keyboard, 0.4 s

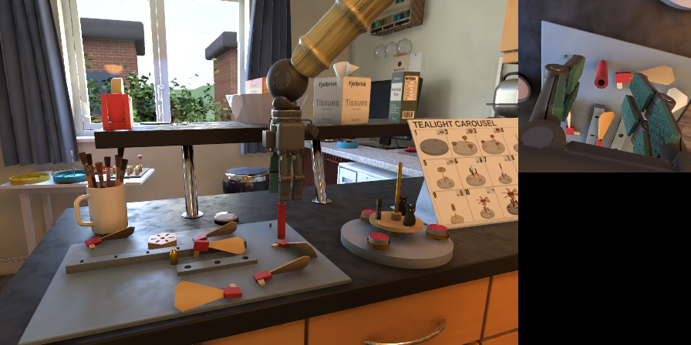R 57 186 700, 0 100 1, 26 1 -97, 56. Base. Camera 311, 0 21 98, 100 0 0

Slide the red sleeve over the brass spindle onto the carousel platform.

> a5 f1 q1
